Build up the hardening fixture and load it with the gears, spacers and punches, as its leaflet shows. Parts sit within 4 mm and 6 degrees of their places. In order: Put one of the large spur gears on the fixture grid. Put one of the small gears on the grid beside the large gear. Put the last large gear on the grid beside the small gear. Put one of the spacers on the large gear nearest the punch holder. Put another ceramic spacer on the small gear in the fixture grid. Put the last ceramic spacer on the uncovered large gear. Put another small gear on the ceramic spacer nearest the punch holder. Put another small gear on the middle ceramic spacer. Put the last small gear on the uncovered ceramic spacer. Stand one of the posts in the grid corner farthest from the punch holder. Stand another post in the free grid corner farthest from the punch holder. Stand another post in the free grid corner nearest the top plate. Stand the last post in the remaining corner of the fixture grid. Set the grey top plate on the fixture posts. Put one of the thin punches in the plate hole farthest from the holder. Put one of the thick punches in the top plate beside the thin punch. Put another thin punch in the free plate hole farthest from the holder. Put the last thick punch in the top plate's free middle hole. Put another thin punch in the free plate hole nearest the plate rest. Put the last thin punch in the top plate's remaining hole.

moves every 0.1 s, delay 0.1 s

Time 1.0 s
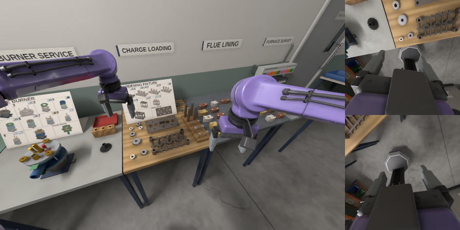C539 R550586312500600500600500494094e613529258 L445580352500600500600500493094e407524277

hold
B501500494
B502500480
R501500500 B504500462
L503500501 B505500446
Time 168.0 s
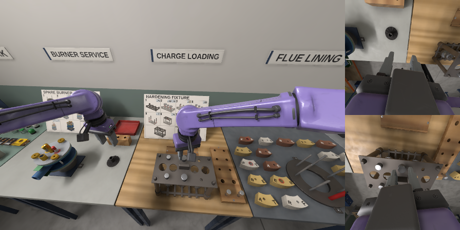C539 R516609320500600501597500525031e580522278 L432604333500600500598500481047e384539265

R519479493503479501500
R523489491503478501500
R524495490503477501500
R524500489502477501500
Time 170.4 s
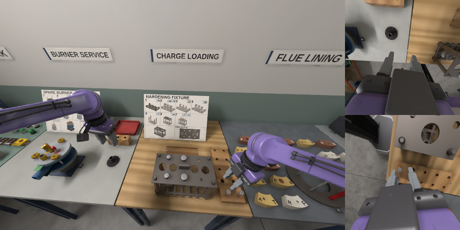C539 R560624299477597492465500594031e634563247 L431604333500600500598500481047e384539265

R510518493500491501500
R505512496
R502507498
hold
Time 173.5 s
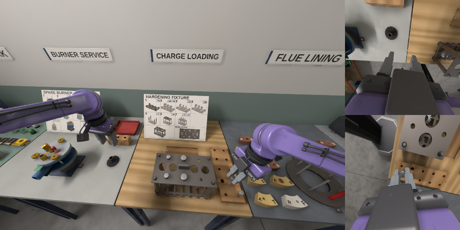C539 R558611299476597491469500595016e634561246 L431604333500600500598500481047e383539265

R457463533500520500500e473458537
R453473536500520500500
R452485537501518501500
R455495535501516501500
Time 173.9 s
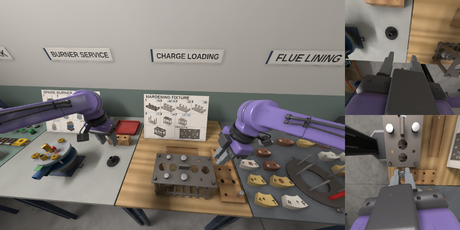C539 R543598311475597497493501600016e625546259 L431604333500600500598500481047e384539265

R467504526501512501500
R480510516
R492510507
R499507503
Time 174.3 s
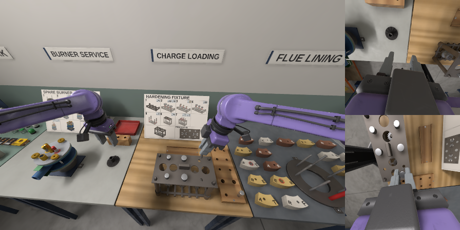C539 R532599319474597501506501600016e614538269 L432605333500600500598500481047e384538265

hold
hold
hold
R499509499
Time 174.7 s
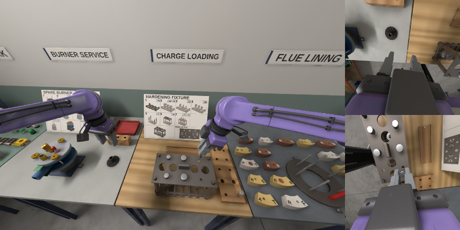C539 R532600320474597501506500600016e613539270 L431604333500600500598500481047e384539265

R499518499
R500525499e502510506
R500525500e502511507
R500527500
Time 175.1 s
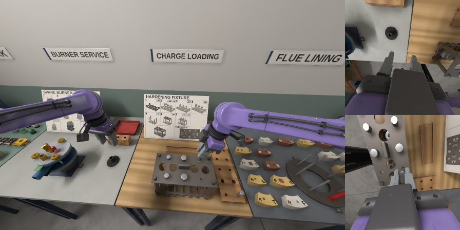C539 R531607320474597501506501600016e614540271 L431604333500600500598500481047e384539265

R500527500
R500522500
R500514500
R500506500
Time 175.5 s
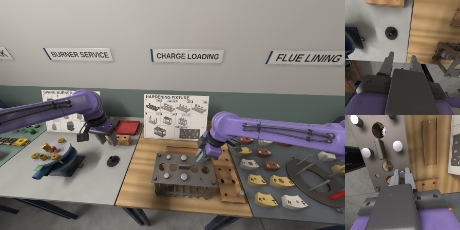C539 R531616320474597501506500600016e614544274 L431604333500600500598500481047e384539265

hold
hold
R500501500500500500510
hold
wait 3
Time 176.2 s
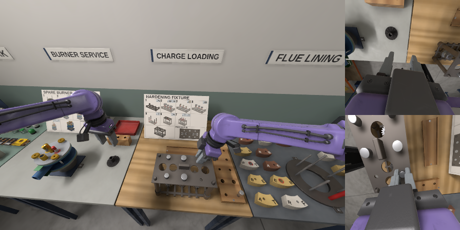C539 R531616320474597501506500600016e614544274 L431604333500600500598500481047e384539265

hold
R500498500
R500488499
R502477499
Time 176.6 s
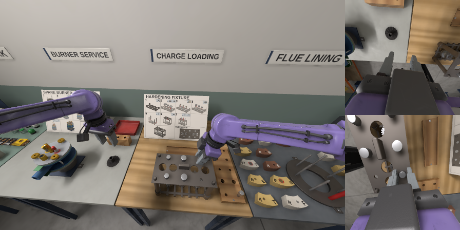C539 R531616320474597501506500600026e614544274 L431604333500600500598500481047e384539265

R508469497500497500500
R517467494500492501500
R530472489500486502500e524511475
R541480484500481503500e530520470
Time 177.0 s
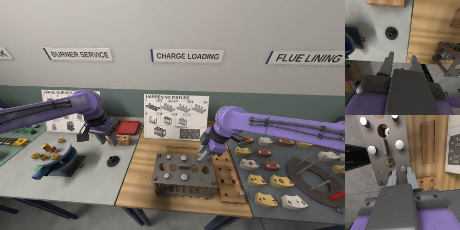C539 R534607319474597500502500600026e616542270 L432604333500600500598500481047e384539265

R549490480499478503500e532527467
R551498479499477503505e529529466
R551506478499477502500e525531467
R550512478499477502500
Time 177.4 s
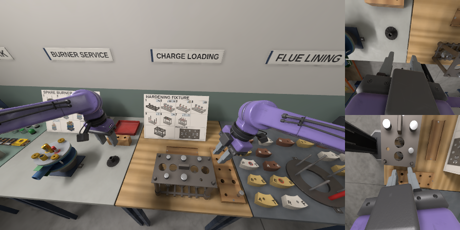C539 R549602313471595494478500597031e627550259 L431604333500600500598500481047e383539265

R548519478498476502500
R545526478498476502500
R540533478498476502500
R535539479498477502500
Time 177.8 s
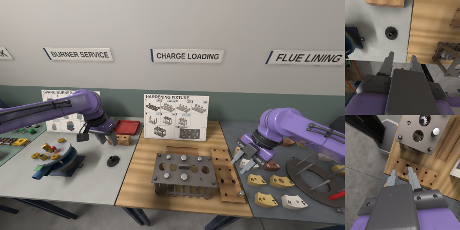C539 R567607305471594484451500587031e634562247 L431604333500600500598500481047e384539265

R527544481498478501500
R518546484498480501500
R509539488498486501500
R504529492499492500500
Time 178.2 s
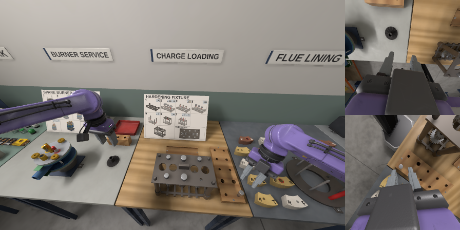C539 R577622298474593475429500571031e636570241 L431604333500600500598500481047e384539265

R501517496
R500509498
hold
hold
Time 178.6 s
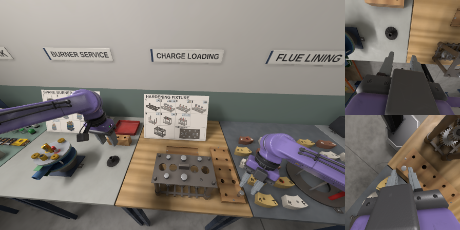C539 R578630296476593472424500565031e636571241 L431604333500600500598500481047e384539265

hold
R496510499
R493520498
R493526496
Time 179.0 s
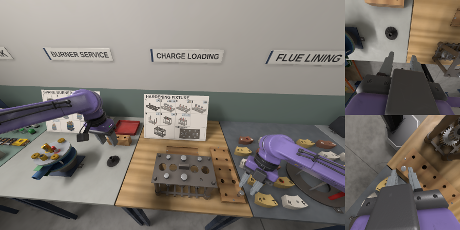C539 R577632296476593472424500566031e636571241 L431604333500600500598500481047e384539265

R495525496
R497519497500500501500
R499512498
hold
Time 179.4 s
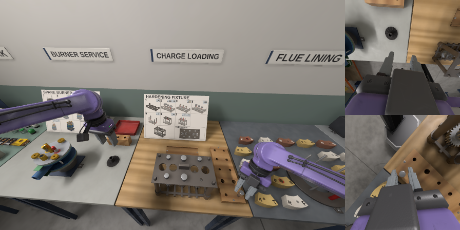C539 R576640295476593472424500565031e636572243 L431604333500600500598500481047e384539265

R500501500500500500500
hold
R500500500500500500469
hold
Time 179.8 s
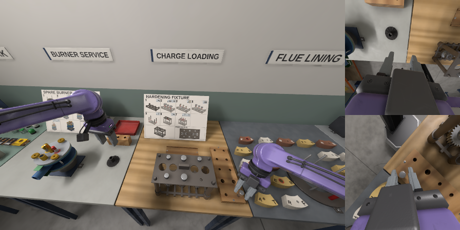C539 R576641295475593472424500565031e636572243 L431604333500600500598500481047e384539265

hold
hold
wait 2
R500489500
R499477500
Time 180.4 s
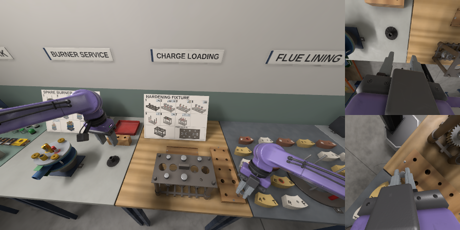C539 R576641295475593472424500565016e636572243 L431604333500600500598500481047e384539265

R497462503500501500500
R494453506500502500500
R487447513500504500500
R480446519499506500500
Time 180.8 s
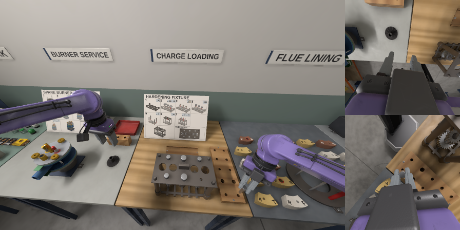C539 R574628296475593473426499567016e636570242 L431604333500600500598500481047e384539265

R470448524499507500500e489469531
R462452524499508500500
R453458520500508500500
R448463515500508500500
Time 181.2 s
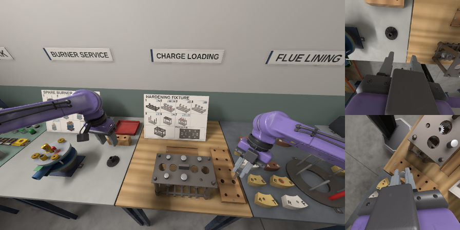C539 R563610304473593474432501573016e632560251 L431605333500600500598500481047e384539265

R443469506501508500500
R441475498501508501500
R443485488500508501500e480480520
R448493481500507501500
